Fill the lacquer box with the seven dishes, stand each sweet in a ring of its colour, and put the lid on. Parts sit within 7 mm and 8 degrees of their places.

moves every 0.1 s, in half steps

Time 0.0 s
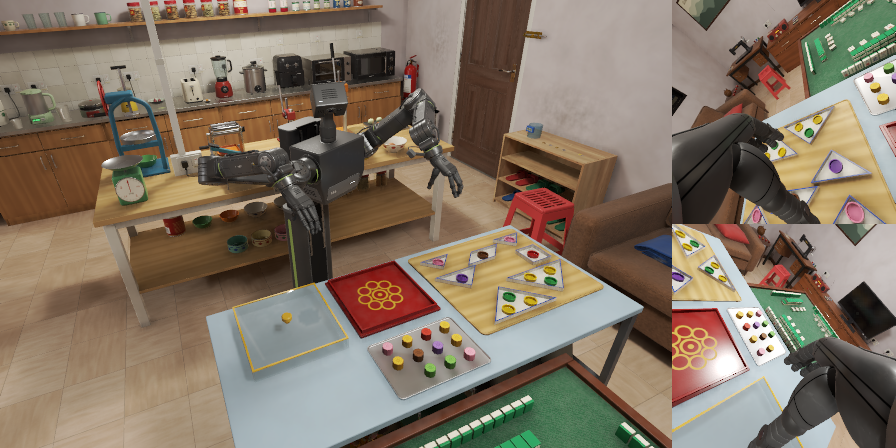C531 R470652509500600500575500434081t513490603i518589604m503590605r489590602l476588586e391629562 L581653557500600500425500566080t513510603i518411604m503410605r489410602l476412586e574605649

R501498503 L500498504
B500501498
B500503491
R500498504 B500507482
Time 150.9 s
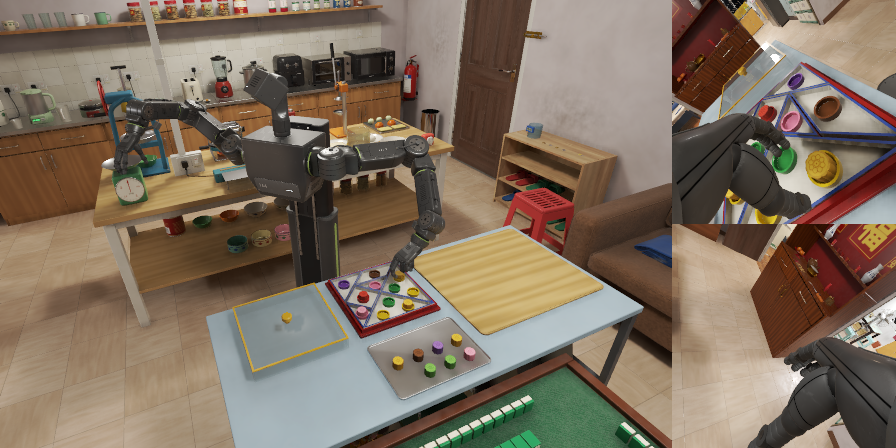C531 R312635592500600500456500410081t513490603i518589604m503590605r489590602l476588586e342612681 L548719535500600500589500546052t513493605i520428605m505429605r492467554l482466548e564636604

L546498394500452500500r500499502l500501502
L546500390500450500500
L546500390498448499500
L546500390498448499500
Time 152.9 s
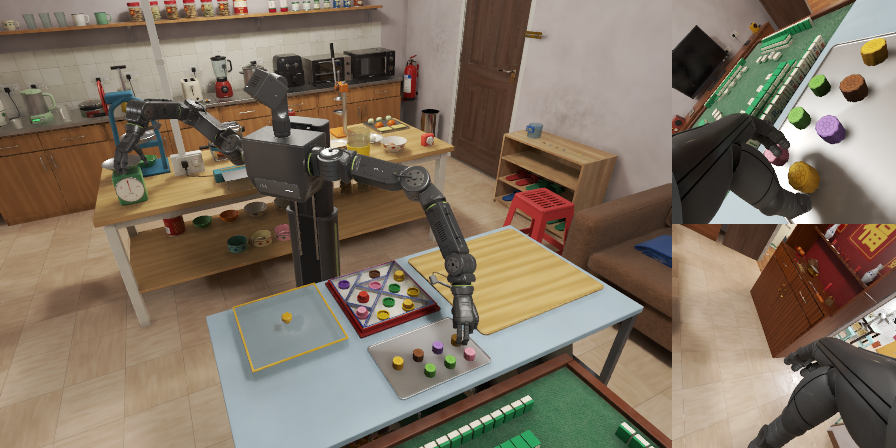C531 R312635591500600500456500410081t513490603i518589604m503590605r489590602l476588586e342612681 L578723466500600500499500600052t513493605i520428605m505428605r492466556l482467550e557641548

L499498502
L499498502
hold
hold
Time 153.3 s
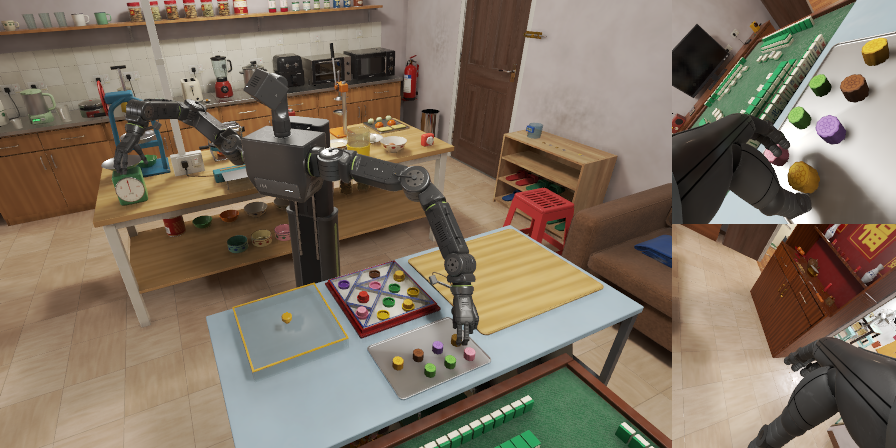C531 R312635591500600500456500410081t513490603i518589604m503590605r489590602l476588586e342612681 L578723466500600500498500600052t513493605i520428605m505428605r492466556l482467550e557641548

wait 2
L500506504t500496500i500506500m500505500
L501512506
L500520504t500496500i500506500m500505500
L501522503t500496500i500505500m500505500
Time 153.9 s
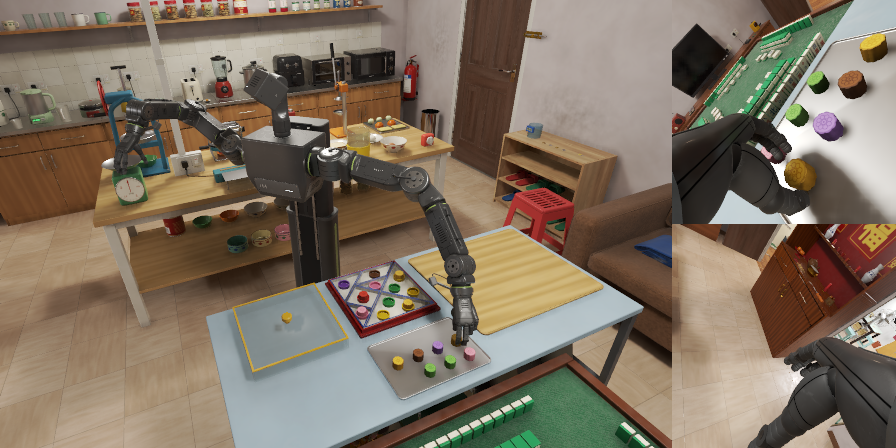C531 R312635591500600500456500410081t513490603i518589604m503590605r489590602l476588586e342612681 L578726466500600500498500600042t513489605i520435605m505434605r492466556l482467550e557642547

L499518502t500496500i500505500m500505500
Lt500496500i500504500m500505500
Lt500496500i500504500m500505500
Lt500495500i500504500m500505500
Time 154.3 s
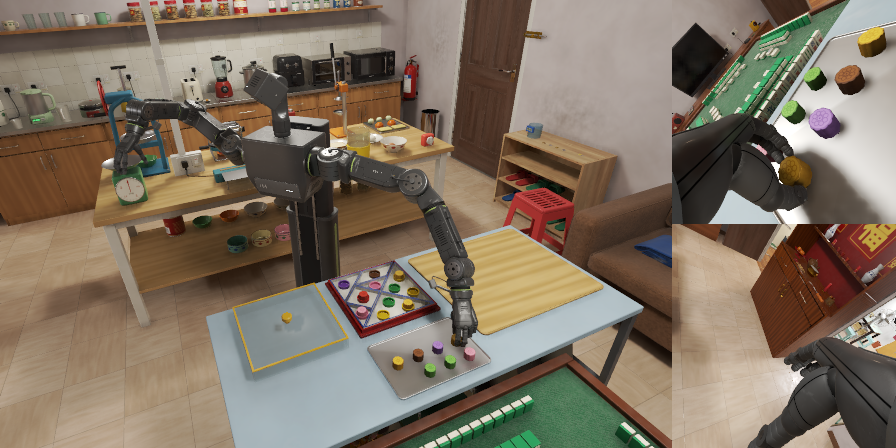C531 R312635591500600500456500410081t513490603i518589604m503590605r489590602l476588586e342612681 L578728466500600500498500600031t513484605i520440605m505440605r492466556l482467550e556642546

L501498503t500495500i500504500m500505500
Lt500495500i500504500m500505500
Lt500499500i500504500m500502500
Lt500498499i499500500
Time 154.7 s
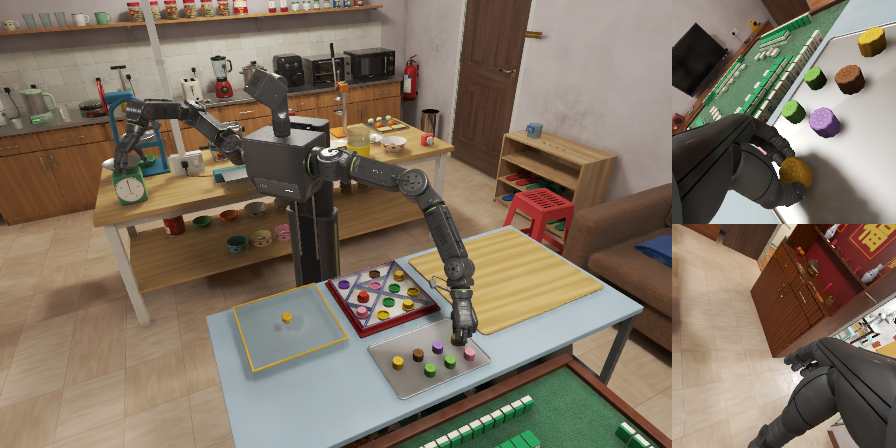C531 R312635591500600500456500410081t513490603i518589604m503590605r489590602l476588586e342612681 L578727466500600500498500600026t513483605i521444605m505443606r492466556l482467550e556642546

Lt500493499i499501500m500503499r500500499l500500499
Lt500491499r500500497l501500498
L501498503t500492499i500502500
Li500503499l501500498
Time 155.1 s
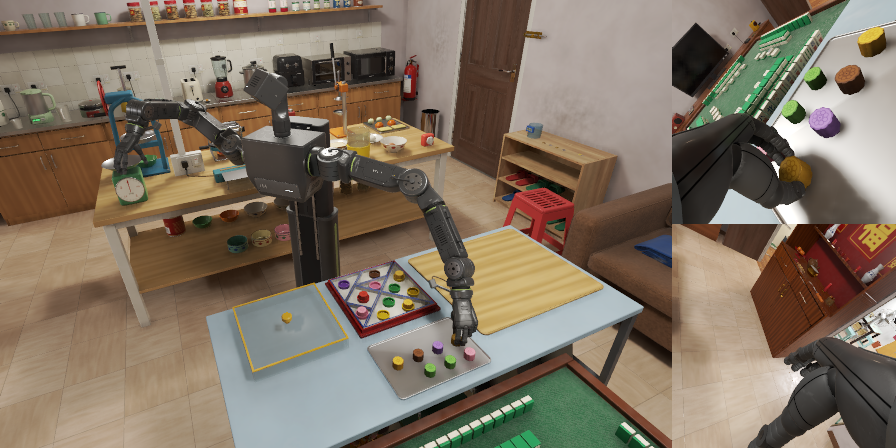C531 R312635591500600500456500410081t513490603i518589604m503590605r489590602l476588586e342612681 L578727466500600500498500600025t513481605i520443606m505443606r492466553l483467548e556642546

Lm500504499r499500498l500500498
Lr499500498l500500498
hold
Lr500499498l500499499
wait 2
